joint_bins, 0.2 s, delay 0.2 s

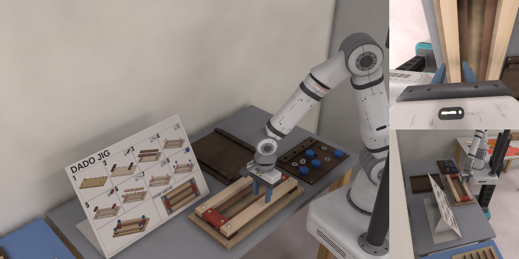R joints -60 14 131 0 35 138, 248 325 936, 0 0 -100, 98 20 0, 41. Torso joints 492. Base. Camera -594 1032 1922, 73 -40 -55, -50 -87 -4

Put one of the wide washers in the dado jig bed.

128 128 128 128 128 128 95 128 128 128 128
